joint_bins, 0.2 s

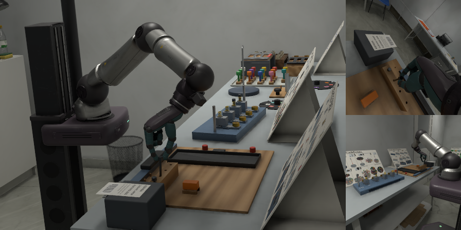R joints 27 57 -35 54 -10 87 107, 405 -478 105, -6 -2 -100, -92 -39 6, 3, tips 15 32 124, 16 57 125, 7 44 65, -10 41 58, -21 41 52. Torso joints 577. Base. Camera 717 -1793 568, -19 95 -25, 98 18 -6

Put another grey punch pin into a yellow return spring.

123 116 126 129 123 135 119 0 128 128 128 128 128 128 128 128 128 128 128 128 128 128 128 128 128 128 128
